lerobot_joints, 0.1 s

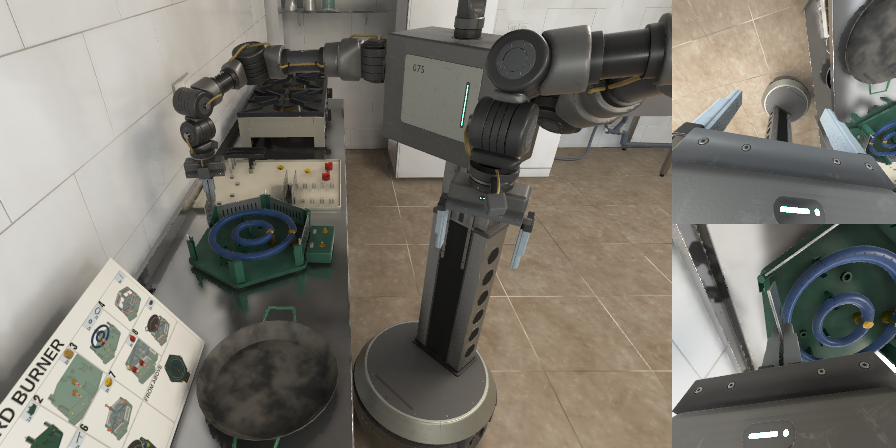R joints 86 57 -103 78 -74 1 54, 522 -513 170, 0 0 -100, -84 54 0, 2. L joints 131 48 -121 128 -74 22 -172, 418 324 383, 0 0 -100, 38 -93 0, 110. Torso joints 879. Base. Camera 943 597 790, -54 -65 -54, -77 64 -1
{"right_j1.pos": 86.5, "right_j2.pos": 57.0, "right_j3.pos": -103.1, "right_j4.pos": 77.7, "right_j5.pos": -73.7, "right_j6.pos": 1.4, "right_j7.pos": 53.7, "right_grip.pos": 2, "left_j1.pos": 131.3, "left_j2.pos": 47.7, "left_j3.pos": -120.9, "left_j4.pos": 128.4, "left_j5.pos": -74.4, "left_j6.pos": 21.8, "left_j7.pos": -171.6, "left_grip.pos": 100, "t1.pos": 878.7, "forward.pos": 0.0, "left.pos": 0.0, "turn_left.pos": 0.0}

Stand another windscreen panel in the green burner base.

{"right_j1.pos": 87.2, "right_j2.pos": 54.7, "right_j3.pos": -105.7, "right_j4.pos": 72.6, "right_j5.pos": -72.3, "right_j6.pos": 3.6, "right_j7.pos": 61.5, "right_grip.pos": 0, "left_j1.pos": 131.2, "left_j2.pos": 47.7, "left_j3.pos": -120.9, "left_j4.pos": 128.4, "left_j5.pos": -74.4, "left_j6.pos": 21.6, "left_j7.pos": -171.7, "left_grip.pos": 100, "t1.pos": 879.5, "forward.pos": 0.0, "left.pos": 0.0, "turn_left.pos": 0.0}
